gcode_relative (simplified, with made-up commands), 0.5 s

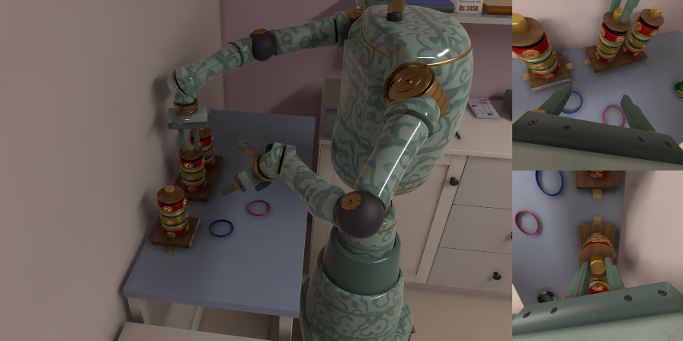R 575 -42 165, 0 0 -100, 100 1 0, 27. L 441 108 133, 53 -50 -69, -69 -72 -1, 88. Base. Camera 452 1112 896, -5 -81 -58, -100 7 0

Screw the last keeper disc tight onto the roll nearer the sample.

T1 G91 G1 X0.1 Y0.2 Z-0.9 A0.3 B0.3 C-1.3 S18.1
